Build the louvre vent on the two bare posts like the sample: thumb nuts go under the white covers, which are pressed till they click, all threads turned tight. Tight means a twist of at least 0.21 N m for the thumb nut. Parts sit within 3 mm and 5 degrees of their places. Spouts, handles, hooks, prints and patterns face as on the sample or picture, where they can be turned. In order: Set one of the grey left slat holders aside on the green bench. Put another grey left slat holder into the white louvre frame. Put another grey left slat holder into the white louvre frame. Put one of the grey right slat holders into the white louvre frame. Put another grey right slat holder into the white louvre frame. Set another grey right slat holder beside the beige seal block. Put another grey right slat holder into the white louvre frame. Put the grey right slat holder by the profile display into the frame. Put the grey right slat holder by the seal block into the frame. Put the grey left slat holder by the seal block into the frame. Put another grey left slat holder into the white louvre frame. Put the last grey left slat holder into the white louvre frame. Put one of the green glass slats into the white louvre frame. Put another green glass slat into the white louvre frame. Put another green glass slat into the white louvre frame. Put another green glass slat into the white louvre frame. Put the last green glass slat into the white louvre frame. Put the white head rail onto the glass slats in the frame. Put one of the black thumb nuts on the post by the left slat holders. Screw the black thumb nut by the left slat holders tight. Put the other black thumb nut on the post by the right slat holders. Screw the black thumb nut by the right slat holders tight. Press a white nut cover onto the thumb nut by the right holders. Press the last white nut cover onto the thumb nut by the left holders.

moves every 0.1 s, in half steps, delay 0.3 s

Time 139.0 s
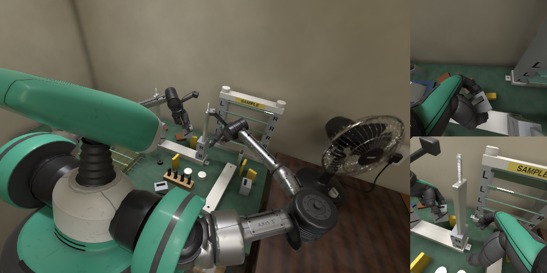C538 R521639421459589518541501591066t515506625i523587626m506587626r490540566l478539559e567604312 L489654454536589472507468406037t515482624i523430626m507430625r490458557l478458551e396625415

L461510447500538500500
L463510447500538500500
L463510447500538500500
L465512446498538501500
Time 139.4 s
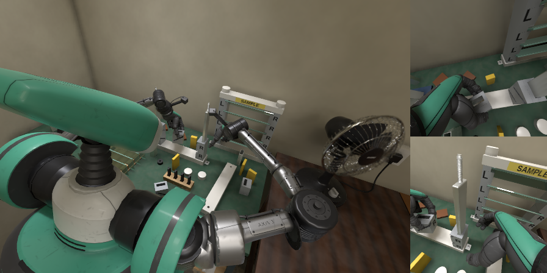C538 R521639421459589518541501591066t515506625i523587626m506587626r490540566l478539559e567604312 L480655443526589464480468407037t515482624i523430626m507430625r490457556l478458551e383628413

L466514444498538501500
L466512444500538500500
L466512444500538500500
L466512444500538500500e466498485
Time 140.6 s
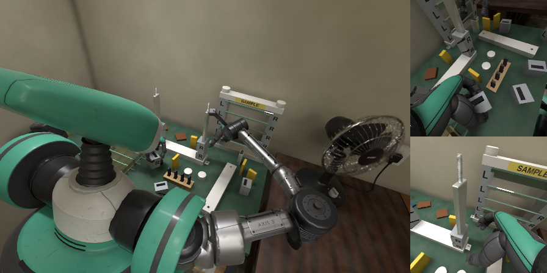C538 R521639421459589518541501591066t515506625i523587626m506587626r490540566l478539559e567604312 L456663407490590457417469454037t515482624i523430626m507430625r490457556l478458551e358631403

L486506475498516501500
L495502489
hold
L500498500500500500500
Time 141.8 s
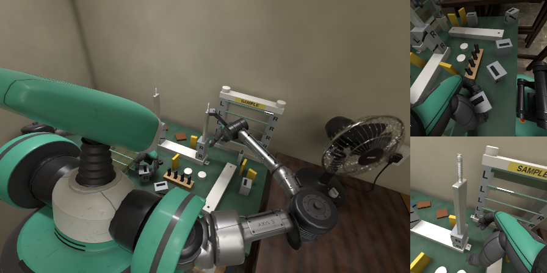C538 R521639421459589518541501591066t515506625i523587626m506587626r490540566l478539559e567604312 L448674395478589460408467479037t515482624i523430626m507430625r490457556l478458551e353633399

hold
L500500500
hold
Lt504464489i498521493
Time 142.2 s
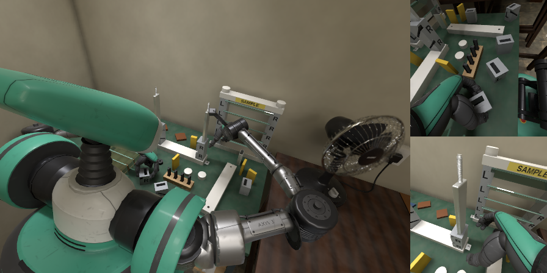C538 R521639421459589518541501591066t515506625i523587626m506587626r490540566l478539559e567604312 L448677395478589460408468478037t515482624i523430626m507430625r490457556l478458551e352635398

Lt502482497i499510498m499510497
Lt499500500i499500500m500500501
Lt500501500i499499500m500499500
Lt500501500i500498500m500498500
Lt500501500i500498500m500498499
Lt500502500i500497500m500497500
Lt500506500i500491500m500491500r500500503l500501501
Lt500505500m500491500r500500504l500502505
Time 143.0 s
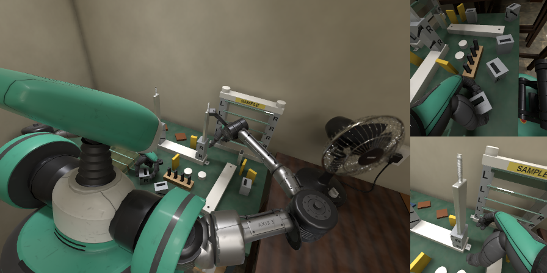C538 R521639421459589518541501591066t515506625i523587626m506587626r490540566l478539559e567604312 L448677395478589460408468478042t515486624i523429626m507429626r490457556l478458551e352635398

Lt500502500i500494499r500502504l500501504
Lt500498500r500502506l500500505
L504484505r500502505l501501504
L509460516r500501504l501501504
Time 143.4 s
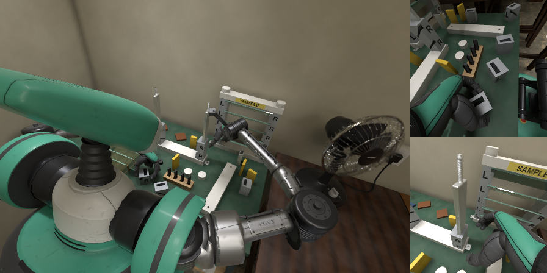C538 R521639421459589518541501591066t515506625i523587626m506587626r490540566l478539559e567604312 L448677395478589460408468478054t515490624i523421626m507421626r490457558l478460552e352635398

L511440524
L511430524r500500502e521478521
L500422513
L484416501
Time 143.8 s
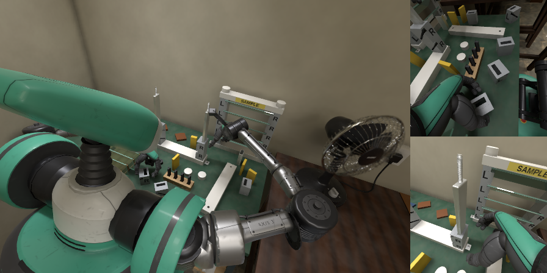C538 R521639421459589518541501591066t515506625i523587626m506587626r490540566l478539559e567604312 L449674397478589461408468478055t515488624i523419625m507418626r490459564l479461558e354634399

L470416492
L467416489
L469424489
L476440491
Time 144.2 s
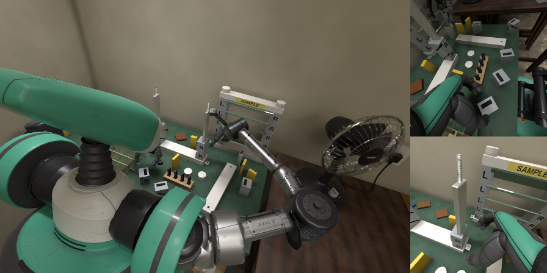C538 R522639421459589518541501591066t515506625i523587626m506587626r490540566l478539559e567603312 L448657400478589461408468478055t515488624i523419625m507418626r490459566l479461559e356629402

L485462492
L493484496
hold
hold
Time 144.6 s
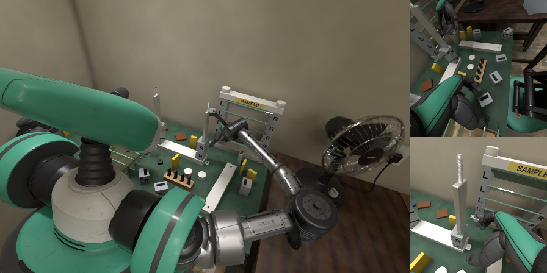C538 R521639421459589518541501591066t515506625i523587626m506587626r490540566l478539559e567603312 L442642398478589461408468478055t515488624i523419625m507418626r490459566l479461559e353623402

hold
hold
B500501498
B498508489
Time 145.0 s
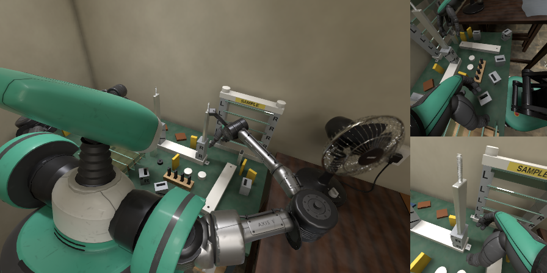C538 R521639421459589518541501591066t515506625i523587626m506587626r490540566l478539559e567603312 L441640398478589460408468478055t515488624i523419625m507418626r490459566l479461559e353622402

B494519472
B491531455
B489539443
B488542438
R498500501 B489541440
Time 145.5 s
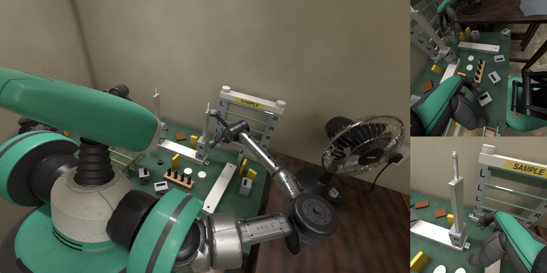C538 R523640419459589519545501589066t515506625i523587626m506587626r490540566l478539559e564603308 L442640398476589461407467482055t515488624i523419625m507418626r490459566l479461559e353622406

B491535448
B493525462
B496512481
hold
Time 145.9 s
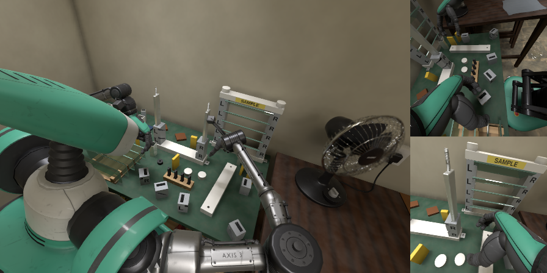C538 R523639404464589526560501580066t515506625i523587626m506587626r490540566l478539559e546603288 L440639398470589466405468498055t515488624i523419625m507418626r490459566l479461559e355622421

hold
hold
hold
hold
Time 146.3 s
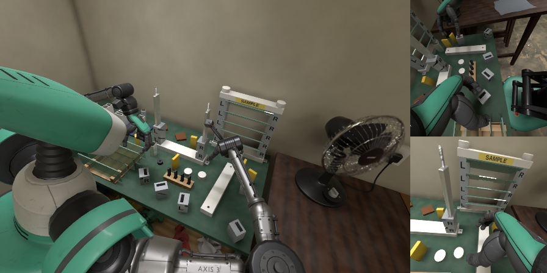C538 R523639399466589528565501576066t515506625i523587626m506587626r490540566l478539559e537603282 L440640399468589468405468505055t515488624i523419625m507418626r490459566l479461559e356622428

hold
hold
R513506491500514500500i500501500m500499500
R528514484500528500500t500504500i500497500m500495500
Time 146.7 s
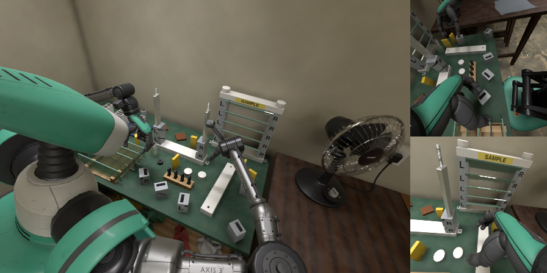C538 R524639399465589528565501576066t515506625i523587626m506587626r490540566l478539559e538603282 L440640399468589468406468505055t515488624i523419625m507418626r490459566l479461559e356622428

R535520480499534498500
R536520479499536498500
R536520479499538498500t500502500i500500499m500498500
R536520479500538500500t500513499i500495500m500493499r500500498l501501498
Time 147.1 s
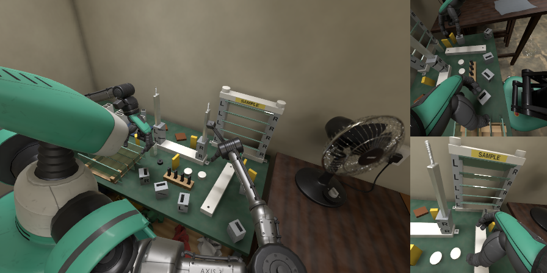C538 R527641398468589532572501569064t515507625i523586626m506586626r490540566l478539559e537604280 L440640399468589468406468505055t515488624i523419625m507418626r490459566l479461559e356622428

R537520480499538498500t500501500i501500500m500499500r500500501l501500500
R536520481499538498500i500499500m500502500r500500501
R535522480499538498500i500501500e501496504
R535522480499538498500e501500509
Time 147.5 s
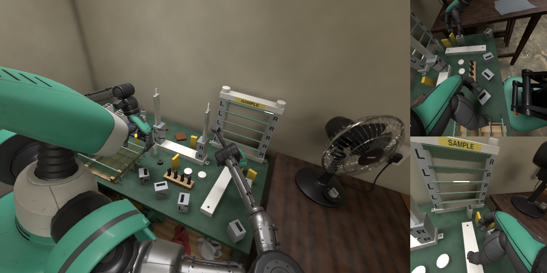C538 R535645393479590539588501547054t515513625i523583625m506580625r490540565l478539559e537605278 L440640399468589468406468505055t515488624i523419625m507418626r490459566l479461559e356622428

R536518481499538498500e502502511
R537520480497538499500e503506515
R537520480499538498500e502504518
R536522481499538498500e502502518
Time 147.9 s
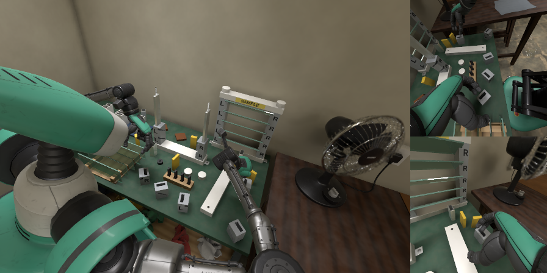C538 R543650389491590543598500520056t515511625i523582626m506582625r490540566l479539559e537606279 L440640399468589468406468505055t515488624i523419625m507418626r490459566l479461559e356622428

R536520481500538500500
R534518482498536501500
R526516485497528499500
R519510490499522498500
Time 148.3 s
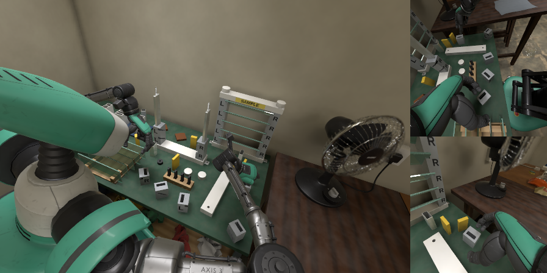C538 R552655385504590543600500492056t515511625i523582626m506582625r490540566l479539559e538607282 L440640399468589468406468505055t515488624i523419625m507418626r490459566l479461559e356622428

R511506495
R503502498500504500500
hold
hold
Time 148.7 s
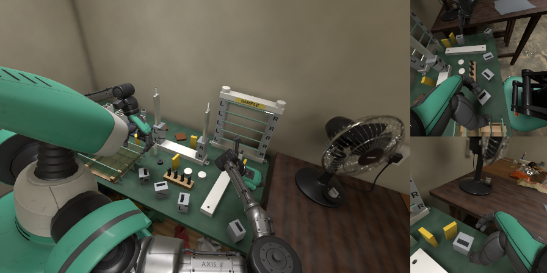C538 R558658382513591540595500470056t515511625i523582626m506582625r490540566l479539559e538608286 L440640399468589468406468505055t515488624i523419625m507418626r490459566l479461559e356622428

R502524513t500502500i500498500m500499500
R505548526498500501500t500505500m500498500r500500499
R507558529t500501500m500499500r500501500
R508552526500502500500r500501500e499512532
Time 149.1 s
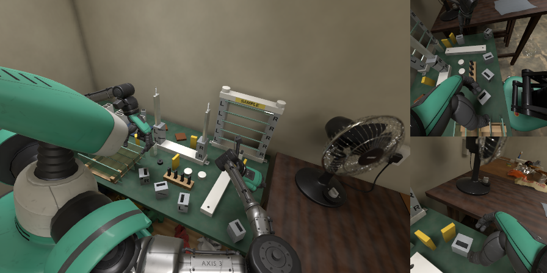C538 R559659382514591540595500468056t515511625i523582626m506582625r490540566l479539559e538608286 L440640399468589468406468505055t515488624i523419625m507418626r490459566l479461559e356622428

R506546520r500500501
R505538516
R502524511
hold
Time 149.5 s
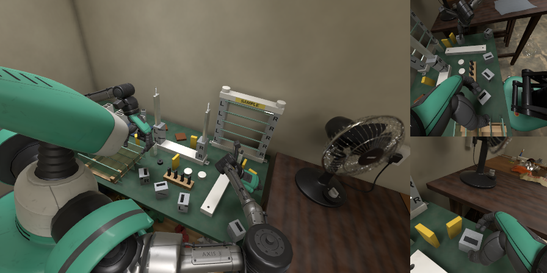C538 R560671388513591539595500467053t515513625i523581626m506581625r490541566l479539559e538611293 L440640399468589468406468505055t515488624i523419625m507418626r490459566l479461559e356622428

R500500500r500500499
hold
hold
hold
Rt500505500i500495500m500495500
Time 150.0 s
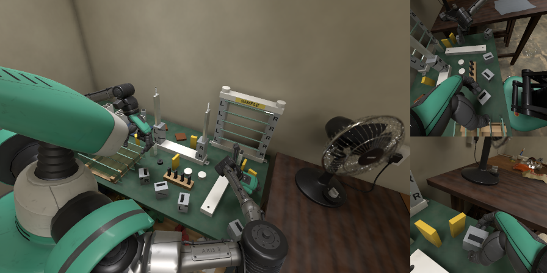C538 R561675390513591540595500467053t515513625i523581626m506581625r490540566l479539559e538613296 L440640399468589468406468505055t515488624i523419625m507418626r490459566l479461559e356622428

hold
Ri500495500m500495500
Rt500505500i500494500m500495500
Ri500494500m500495500
Rt500505500i500494500m500495500
Rt500501500i500498500m500499500
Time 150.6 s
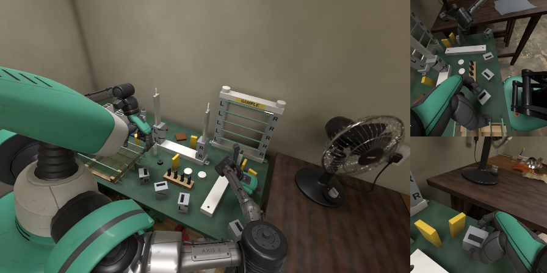C538 R561675390513591540595500467044t515517625i523576626m506576625r490540566l479539559e538613296 L440640399468589468406468505055t515488624i523419625m507418626r490459566l479461559e356622428

Rt501516497i499493498m500494498r500500499l500500499
Rt502530491i499486496m500487495r500500497l500500498
Rt504540485i498480494m499482493l501500497
R500480500i498480494m499482493r500500497
R500448500t504539485i497478493m499480492r500500497l501501497
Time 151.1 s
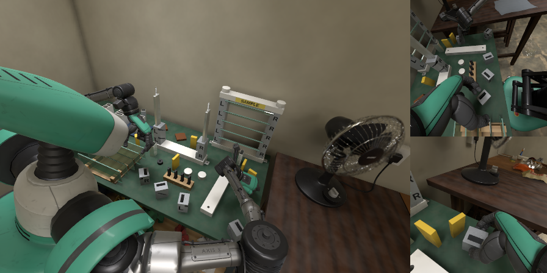C538 R561675390513591540595500467038t515519625i524571626m506572626r490540566l479539559e538613296 L440640399468589468406468505055t515488624i523419625m507418626r490459566l479461559e356622428

R500422500500496500500
R499410498500492500500r500500497l500500498e501464483
R498422497500484500500r500500497l500500498
R498444494500472500500
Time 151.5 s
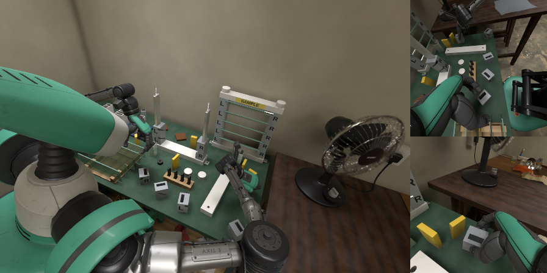C538 R561670390513591540595500467035t515522624i523571625m506572625r491540562l480539556e538612295 L440640399468589468406468505055t515488624i523419625m507418626r490459566l479461559e356622428

R497470492500464500500
R499486491500462500500r499501498l500501499
R497498492500462500500
R497504492500462500500
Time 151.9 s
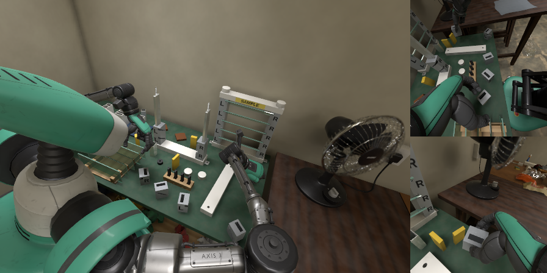C538 R560655389508591541598500480035t515522625i523571625m506571625r491540559l479540553e538606289 L440640399468589468406468505055t515488624i523419625m507418626r490459566l479461559e356622428

R497506492501462502500r500501499l500501499
R497508492501462502500
R496510493500462500500
R496510493500462500500r500502499
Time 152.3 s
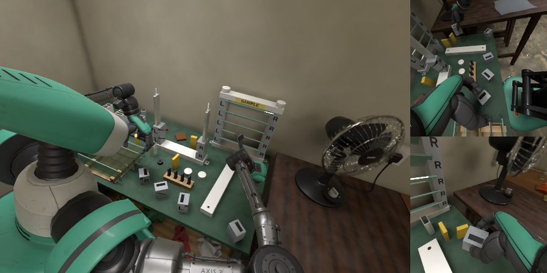C538 R560654388497591541600500508035t515522625i523571625m506571625r490541557l479541552e538607280 L440640399468589468406468505055t515488624i523419625m507418626r490459566l479461559e356622428

R497510492500462500500e494498473
R497510492501462502500
R498508494503462501500
R497510492500462500500
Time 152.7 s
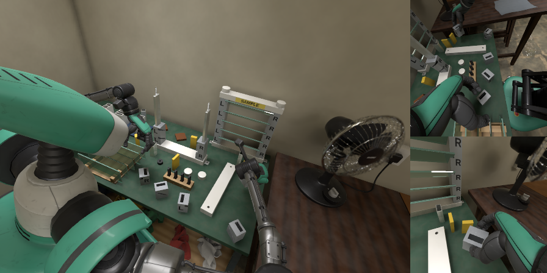C538 R558656386485591539593500536035t515522625i523571625m506571625r490542556l478541551e536609273 L440640399468589468406468505055t515488624i523419625m507418626r490459566l479461559e356622428

R497510492500462500500
R497510495500462500500
R497510495500462500500
R497508495500462500500
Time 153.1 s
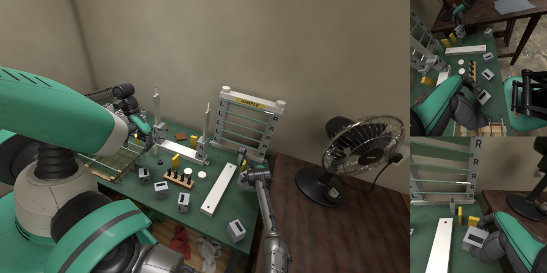C538 R557658385474591533580500560035t515522625i523571625m506571625r490543556l478541551e536609269 L440640399468589468406468505055t515488624i523419625m507418626r490459566l479461559e356622428

R496510493500462500500
R496510493500462500500
R497510495500462500500
R495510496500462500500
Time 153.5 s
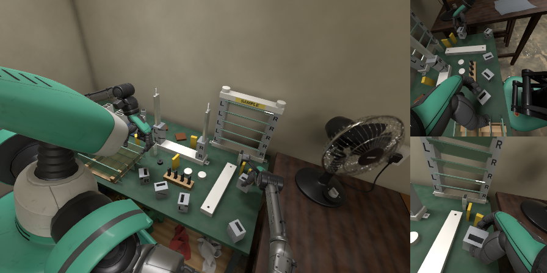C538 R557660383466591525560501580035t515522625i523571625m506571625r490543556l478541551e536611270 L440640399468589468406468505055t515488624i523419625m507418626r490459566l479461559e356622428

R494510494502462499500
R494508494502464499500
R497508495500470500500e505502526
R498506497500478500500
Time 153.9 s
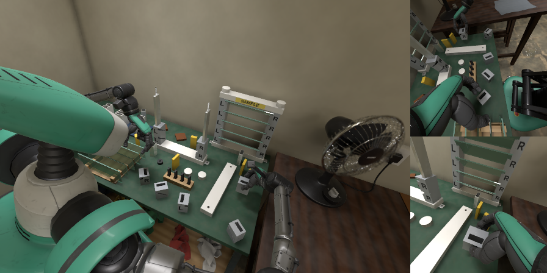C538 R555663382460591514535501594035t515522625i523571625m506571625r490543556l478541551e537613274 L440640399468589468406468505055t515488624i523419625m507418626r490459566l479461559e356622428

R499502498500486500500
hold
hold
R500498500500500500500
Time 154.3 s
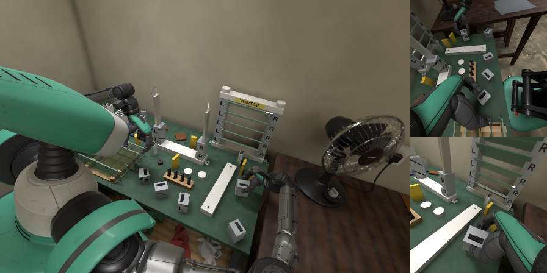C538 R555664381458591506514500599035t515522625i523571625m506571625r490543556l478541551e537614278 L440640399468589468406468505055t515488624i523419625m507418626r490459566l479461559e356622428

hold
hold
R501526497
R501548497
R499550498
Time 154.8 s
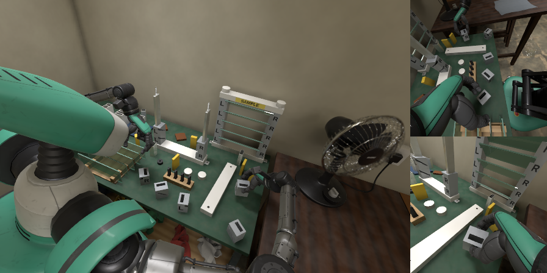C538 R554665381458591505511500599035t515522625i523571625m506571625r490543556l478541551e538614279 L440640399468589468406468505055t515488624i523419625m507418626r490459566l479461559e356622428

R500536500
R499526498
R499516498
R499512498
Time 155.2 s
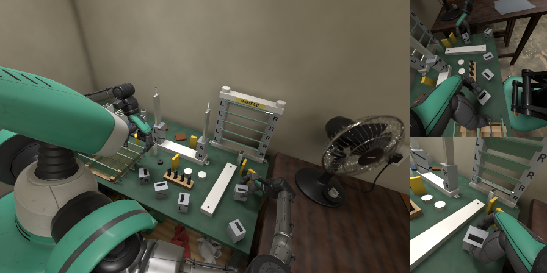C538 R554673380458591505511500599035t515522625i523571625m506571625r490543556l478541551e537617280 L440640399468589468406468505055t515488624i523419625m507418626r490459566l479461559e356622428

R499512498497500499500
hold
hold
R501500502500500500500
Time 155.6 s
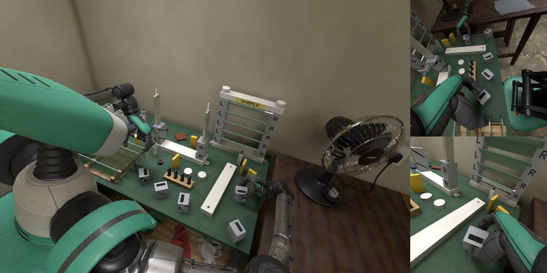C538 R555675380458591505511499599035t516521624i523571625m506571625r490543556l478541551e537618280 L440639398468589468405468505055t515488624i523419625m507418626r490459566l479461559e356622428

hold
hold
Rt502539485m500481494
hold
R500498500
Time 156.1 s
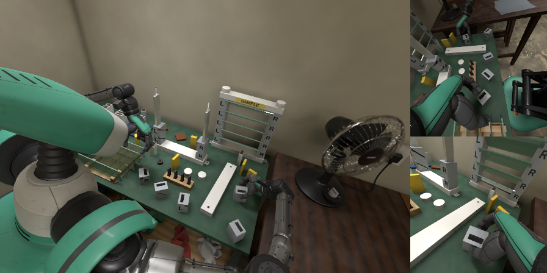C538 R555675381458591505511500599035t516521625i523571625m506571625r490543556l478541551e537618280 L440640399468589468406468505055t515488624i523419625m507418626r490459566l479461559e356622428

hold
R500500500
hold
Rt503530490i499484496m499485495
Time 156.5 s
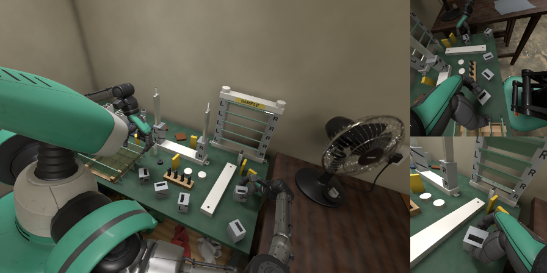C538 R555675381458591505511500599035t515521624i523571625m507571625r490543556l478541551e537618280 L440640399468589468406468505055t515488624i523419625m507418626r490459566l479461559e356622428

Rt501511498i500494499m500495499
Rt500499500i500501500m500501500
Rt500499500i499501500
Rt500499500i499502500m500502500
Rt500499500i500502500m500502500
Rt500495500i500506500m500505500r500499501l500499501
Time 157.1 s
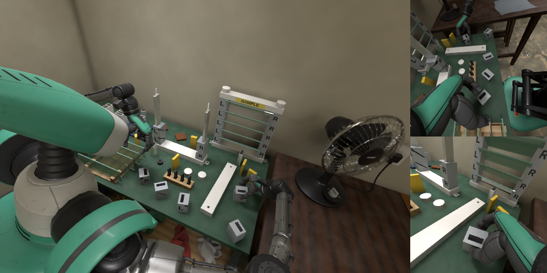C538 R555675381458591505511500599038t514519625i524572626m507573626r490543556l478541551e537618280 L440640399468589468406468505055t515488624i523419625m507418626r490459566l479461559e356622428

Rt500490500i500510500m500510500r500499502l500499504
Rt500487500i500514500m500514500r500498506l500499503
Rr500499504l501499506
hold
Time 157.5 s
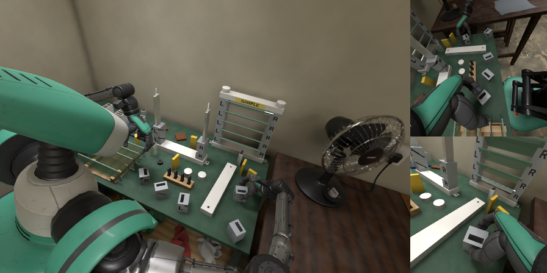C538 R555675381458591505511500599046t514516625i523577626m507577626r490542557l478541552e537618280 L440640399468589468406468505055t515488624i523419625m507418626r490459566l479461559e356622428

Rt501498500r500498503l501499504
R502496499r500498503l500500502
R512476497r500499503
R524454494498502501500
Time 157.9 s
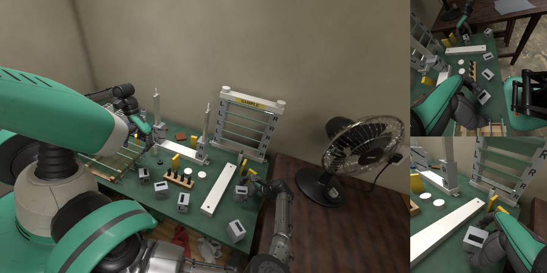C538 R555675381458591505511500599069t514505625i523589626m507589626r490541561l479539558e537618280 L440640399468589468406468505055t515488624i523419625m507418626r490459566l479461559e356622428

R525444491498512501500r500501501
R519446490500524500500r500501501
R510462489500532500500r500501501
R500480488501536502500
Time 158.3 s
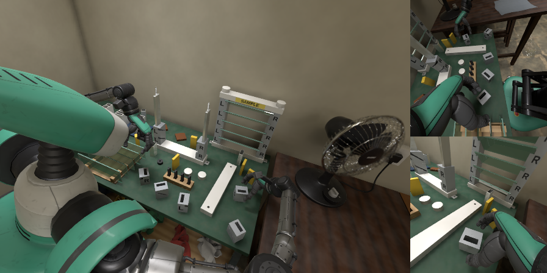C538 R558669380458590505513500599070t515504625i523589626m507589626r490539565l479539559e537617280 L440640399468589468406468505055t515488624i523419625m507418626r490459566l479461559e356622428

R492492488501538502500
R492496488501538502500
R491496489501536502500
R491496489500536500500
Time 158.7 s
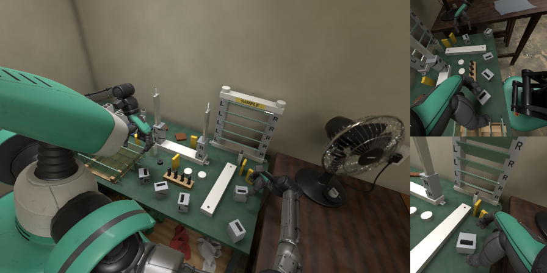C538 R560662378460590515536500593070t515504625i523589626m507589626r490540566l479539559e536614273 L440640399468589468406468505055t515488624i523419625m507418626r490459566l479461559e356622428

R491496489500538500500
R491496489501538502500
R491496489501538502500
R491496489501538502500
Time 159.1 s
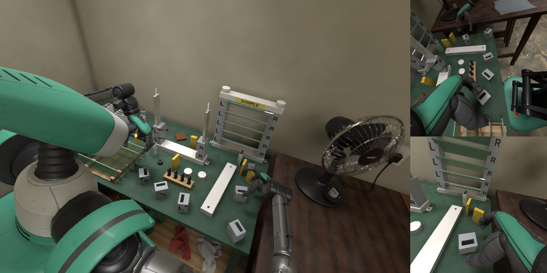C538 R558661376465590526560500580070t515504625i523589626m507589626r490540566l479539559e534612264 L440640399468589468406468505055t515488624i523419625m507418626r490459566l479461559e356622428

R491496489501538502500
R491496489500540500500
R491498489500540500500
R492498491503538501500
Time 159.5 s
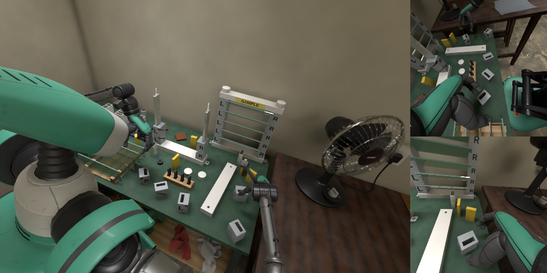C538 R557661374473589536580500560070t515504625i523589626m507589626r490540566l479539559e532612259 L440640399468589468406468505055t515488624i523419625m507418626r490459566l479461559e356622428

R492496491503538501500
R491496489500538500500
R489496490500538500500e507494514
R490496492500538500500e509494518
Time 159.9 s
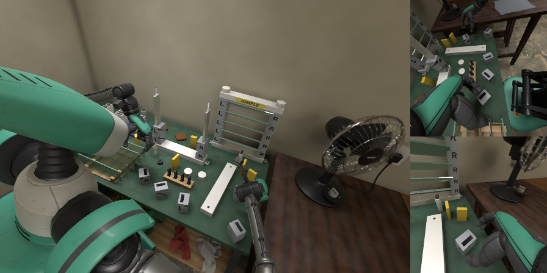C538 R555660372484589543594500535070t515504625i523589626m507589626r490540566l479539559e531612257 L440640399468589468406468505055t515488624i523419625m507418626r490459566l479461559e356622428

R490496492501536502500e510496522
R492498491501532502500e509496521
R494498494500526500500e508498523
R495498496500518500500
